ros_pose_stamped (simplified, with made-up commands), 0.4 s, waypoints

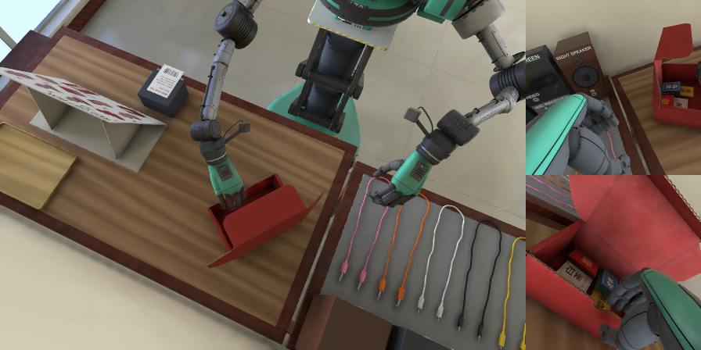R 710 -104 75, 17 13 -98, 58 79 20, 28, tips 15 25 124, 21 68 125, 4 68 125, -12 69 121, -28 71 109. L 568 228 216, 7 -38 -92, -100 -4 -6, 43, tips 15 -18 124, 21 -75 125, 4 -76 125, -12 -77 122, -28 -79 109. Base. Camera 921 49 975, -32 -11 -94, -41 91 3
right_pose: {position: {x: 0.7102, y: -0.1039, z: 0.0754}, orientation: {x: 0.315, y: 0.943, z: 0.087, w: 0.062}}
right_gripper: {position: 0.0280}
right_thumb: {thumb_x: 0.0153, thumb_y: 0.0255, thumb_z: 0.1241}
right_index: {index_x: 0.0207, index_y: 0.0685, index_z: 0.1248}
right_middle: {middle_x: 0.0042, middle_y: 0.0685, middle_z: 0.1252}
right_ring: {ring_x: -0.0123, ring_y: 0.0690, ring_z: 0.1215}
right_little: {little_x: -0.0276, little_y: 0.0707, little_z: 0.1094}
left_pose: {position: {x: 0.5677, y: 0.2284, z: 0.2161}, orientation: {x: 0.704, y: -0.682, z: 0.160, w: 0.114}}
left_gripper: {position: 0.0429}
left_thumb: {thumb_x: 0.0152, thumb_y: -0.0178, thumb_z: 0.1242}
left_index: {index_x: 0.0209, index_y: -0.0754, index_z: 0.1253}
left_middle: {middle_x: 0.0041, middle_y: -0.0759, middle_z: 0.1253}
left_ring: {ring_x: -0.0124, ring_y: -0.0769, ring_z: 0.1221}
left_little: {little_x: -0.0275, little_y: -0.0786, little_z: 0.1091}
base: {forward: 0.0000, left: 0.0000, turn_left: 0.000}

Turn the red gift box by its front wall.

right_pose: {position: {x: 0.7112, y: -0.1030, z: 0.0611}, orientation: {x: 0.315, y: 0.943, z: 0.088, w: 0.064}}
right_gripper: {position: 0.0284}
right_thumb: {thumb_x: 0.0153, thumb_y: 0.0256, thumb_z: 0.1244}
right_index: {index_x: 0.0207, index_y: 0.0688, index_z: 0.1258}
right_middle: {middle_x: 0.0042, middle_y: 0.0688, middle_z: 0.1251}
right_ring: {ring_x: -0.0124, ring_y: 0.0690, ring_z: 0.1215}
left_pose: {position: {x: 0.5677, y: 0.2283, z: 0.2160}, orientation: {x: 0.704, y: -0.682, z: 0.160, w: 0.114}}
left_gripper: {position: 0.0431}
left_thumb: {thumb_x: 0.0153, thumb_y: -0.0174, thumb_z: 0.1242}
left_middle: {middle_x: 0.0041, middle_y: -0.0760, middle_z: 0.1252}
left_ring: {ring_x: -0.0124, ring_y: -0.0767, ring_z: 0.1220}
left_little: {little_x: -0.0276, little_y: -0.0784, little_z: 0.1091}
